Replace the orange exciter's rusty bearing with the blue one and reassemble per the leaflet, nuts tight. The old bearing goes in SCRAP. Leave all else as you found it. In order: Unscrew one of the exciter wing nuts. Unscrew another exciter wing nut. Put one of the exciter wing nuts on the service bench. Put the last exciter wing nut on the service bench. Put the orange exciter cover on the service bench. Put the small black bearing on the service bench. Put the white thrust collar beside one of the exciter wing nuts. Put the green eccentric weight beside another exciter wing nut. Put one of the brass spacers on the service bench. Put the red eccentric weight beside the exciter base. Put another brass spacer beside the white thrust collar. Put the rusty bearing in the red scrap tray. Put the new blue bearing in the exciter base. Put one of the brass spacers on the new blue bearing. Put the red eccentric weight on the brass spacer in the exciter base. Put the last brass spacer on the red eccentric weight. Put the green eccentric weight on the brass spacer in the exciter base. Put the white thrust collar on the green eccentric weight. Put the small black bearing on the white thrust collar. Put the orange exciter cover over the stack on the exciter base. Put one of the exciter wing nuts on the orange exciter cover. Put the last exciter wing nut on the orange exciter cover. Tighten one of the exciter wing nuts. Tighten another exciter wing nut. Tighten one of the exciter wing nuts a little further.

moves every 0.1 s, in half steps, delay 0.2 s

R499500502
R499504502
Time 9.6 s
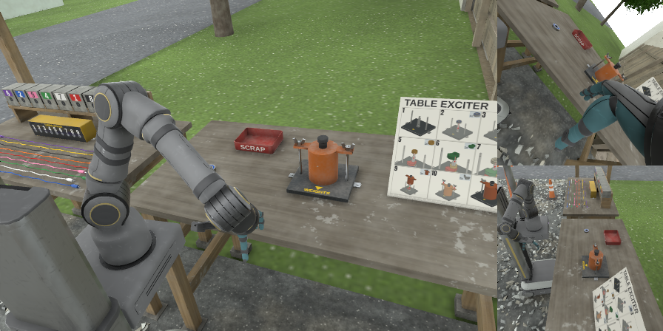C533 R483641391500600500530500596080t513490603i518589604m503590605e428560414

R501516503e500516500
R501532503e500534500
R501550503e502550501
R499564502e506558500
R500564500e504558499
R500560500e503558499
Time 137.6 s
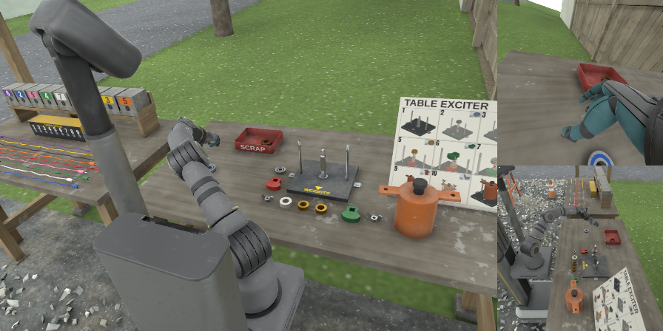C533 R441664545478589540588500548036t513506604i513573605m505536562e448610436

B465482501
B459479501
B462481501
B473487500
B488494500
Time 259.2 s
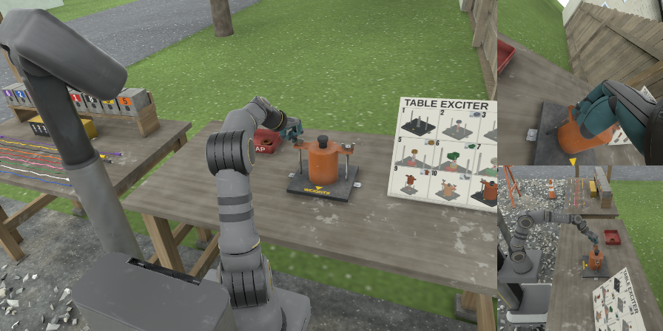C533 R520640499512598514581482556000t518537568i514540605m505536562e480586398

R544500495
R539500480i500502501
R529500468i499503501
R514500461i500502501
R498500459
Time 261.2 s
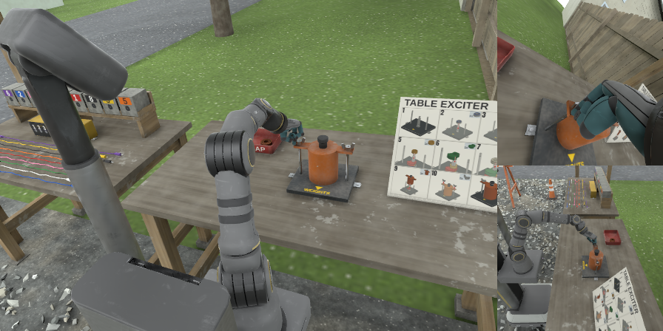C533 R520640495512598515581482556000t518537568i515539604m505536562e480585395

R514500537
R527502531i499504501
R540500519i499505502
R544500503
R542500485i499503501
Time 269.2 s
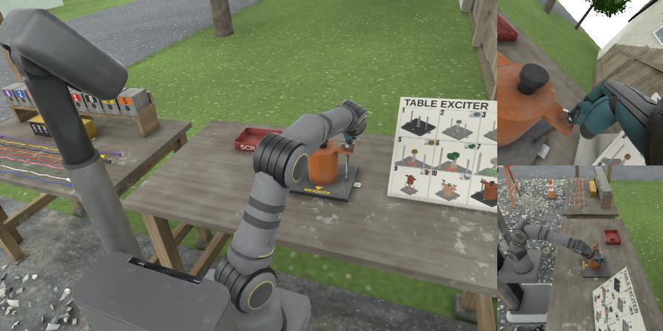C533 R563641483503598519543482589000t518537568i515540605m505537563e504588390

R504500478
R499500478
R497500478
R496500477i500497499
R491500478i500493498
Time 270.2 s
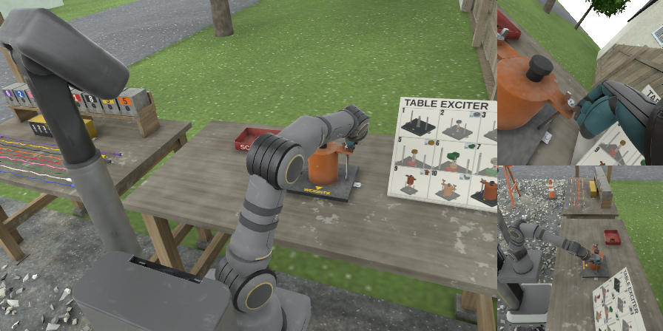C533 R562641477503598519543481588000t518537568i513551607m505537563e501585385

Ri503481494
Ri503480494
Ri504479493
Ri504478493
Ri503478492
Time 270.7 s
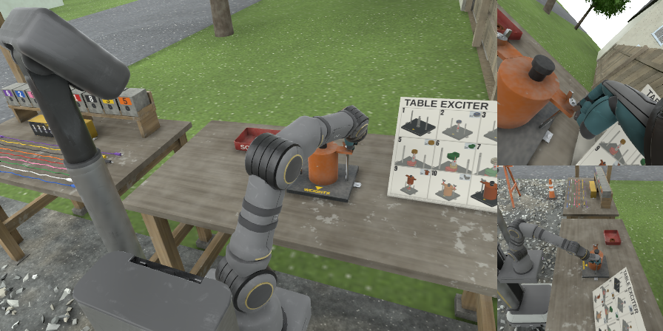C533 R561641476503598519543481589000t518537568i513550607m505537563e501585384

R491498501
R505498504i504478492
R513498511i505477491
R516496521i504478491
R516488521i504480491
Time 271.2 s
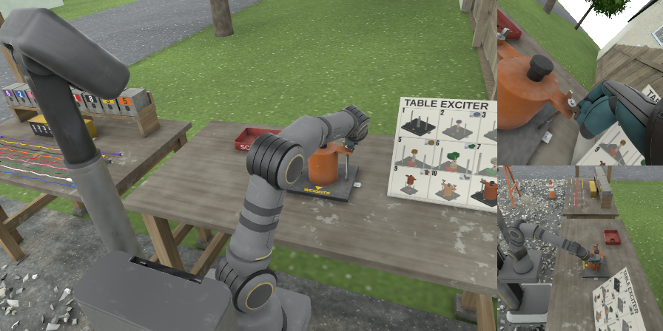C533 R562641477503598519543482589000t518537568i514545606m505537563e501585385

R509472516
R504456508i503489494
R498444499i502492496
R490440486
R477442464i499503501
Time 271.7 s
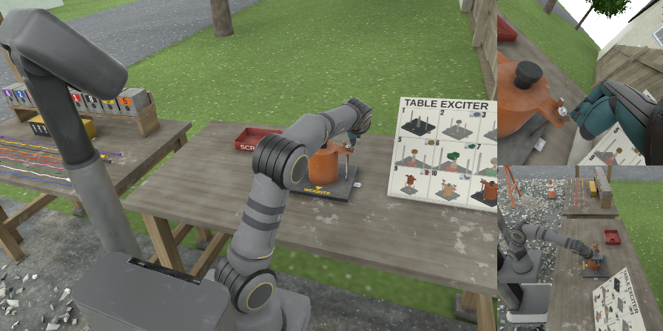C533 R564637480503598519542482589000t517536568i516531601m505537563e504587388

R462448441i499507503
R448456421i499507503
R441464410i499505502
R441470410i500502501
R449474419i500501500
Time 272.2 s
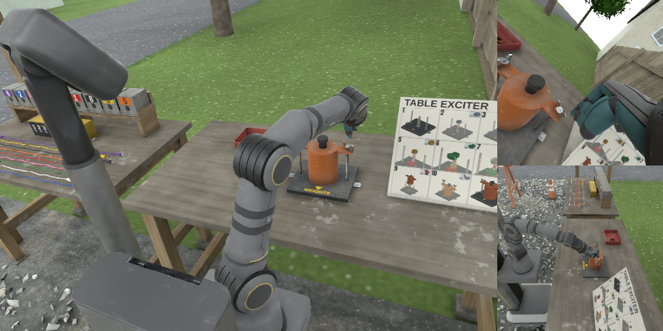C533 R557625468504598519542481589000t518537568i515539604m505537563e492581379

R459480436
R472484456
R486492476i500499500
hold
Ri500499500
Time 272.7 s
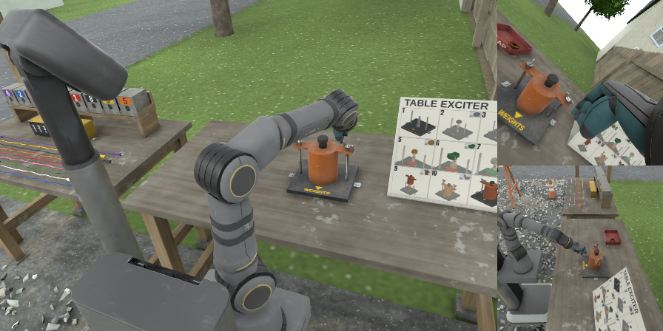C533 R549621456504598519542481589000t518537568i515540604m505537563e481579371

Ri500501500
hold
hold
Rt500500504i499507502m500500502
Rt499496521i499521505m499502515
Rt497477535i499534503m499517533
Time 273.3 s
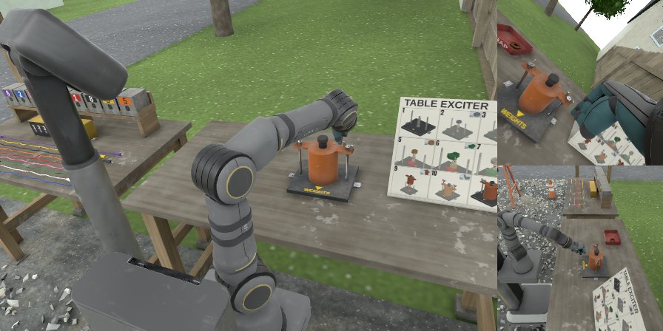C533 R548621456503598519542481589000t518537568i515538604m505537563e479579371

Rt496457530i502543499m499537538
Rt497459515m499545526
Rt498473502i502520496m499537510
Rt499488498i502509497m500521500
Rm500509499
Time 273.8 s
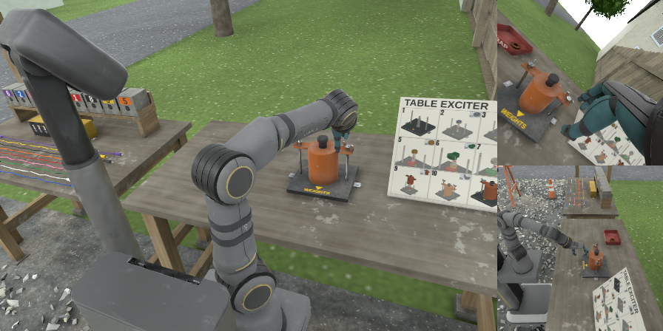C533 R548621456503598519542481589060t514502605i516580607m504569605e480579371

hold
hold
hold
hold
hold
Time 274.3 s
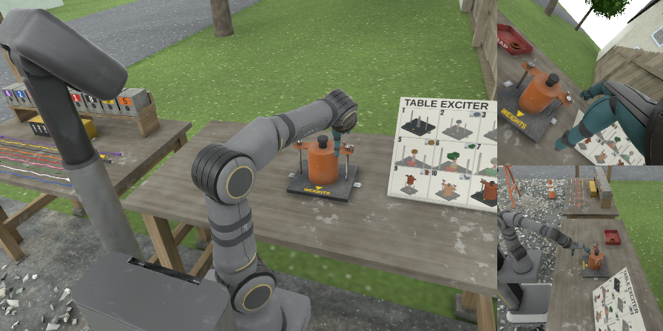C533 R548621456503598519542481589080t513490603i517586605m503589605e480579371

hold
hold
hold
hold
hold
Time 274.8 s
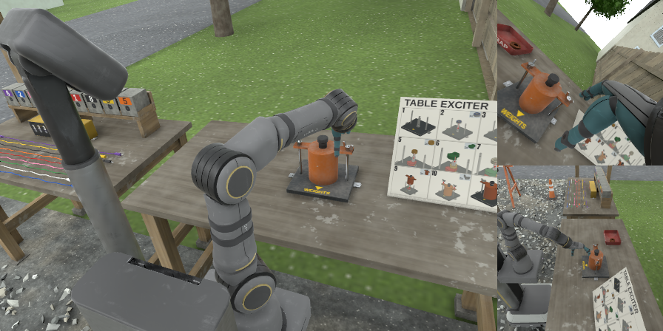C533 R548621456503598519542481589080t513490603i517586605m503589605e480579371

done
